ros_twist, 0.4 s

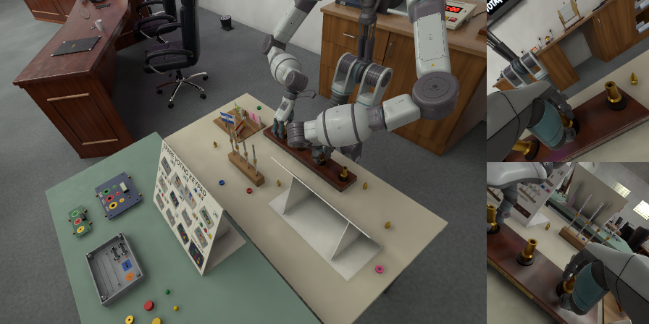R 483 -10 58, 6 0 -100, 98 16 6, 35, tips 21 30 153, 34 85 155, 9 86 154. L 481 240 60, -5 -1 -100, 100 4 -5, 16, tips 22 -39 152, 33 -76 154, 8 -76 153. Base. Camera 1160 815 1017, -31 -61 -73, -80 58 -14

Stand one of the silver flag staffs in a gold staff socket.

right_twist: {linear: {x: 0.001, y: 0.000, z: 0.127}, angular: {x: 0.00, y: 0.00, z: 0.00}}
right_gripper: {position: 0.034}
right_thumb: {thumb_x: 0.000, thumb_y: 0.000, thumb_z: 0.000}
right_index: {index_x: 0.000, index_y: 0.000, index_z: 0.000}
right_middle: {middle_x: 0.000, middle_y: 0.000, middle_z: 0.000}
left_twist: {linear: {x: 0.000, y: 0.000, z: 0.000}, angular: {x: 0.00, y: 0.00, z: 0.00}}
left_gripper: {position: 0.001}
left_thumb: {thumb_x: -0.003, thumb_y: 0.001, thumb_z: 0.000}
left_index: {index_x: 0.000, index_y: 0.000, index_z: 0.000}
left_middle: {middle_x: 0.000, middle_y: 0.000, middle_z: 0.000}
cmd_vel: {linear: {x: 0.000, y: 0.000}, angular: {z: 0.000}}
